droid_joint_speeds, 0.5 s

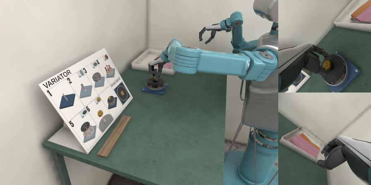R joints 70 31 -26 135 35 -110 41, 533 -170 204, 34 5 -94, 93 15 35, 24, tips 15 27 124, 21 66 125, 4 66 125. L joints 121 55 -109 112 59 -70 78, 589 270 76, 0 1 -100, -97 -23 -1, 7, tips -3 -31 125, 32 -60 126, 7 -45 69. Torso joints 169. Base. Camera -22 1084 565, 58 -64 -50, -74 -67 0

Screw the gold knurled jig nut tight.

[0.00, 0.00, 0.00, 0.00, 0.00, 0.00, 0.00, 0.75, 0.000, 0.000, 0.000, 0.000, 0.000, 0.000, 0.000, 0.000, 0.000, 0.00, 0.00, 0.00, 0.00, 0.00, 0.00, 0.00, 0.77, 0.044, 0.016, -0.001, -0.039, -0.017, -0.002, 0.000, 0.000, 0.000, 0.000, 0.000, 0.000, 0.000]
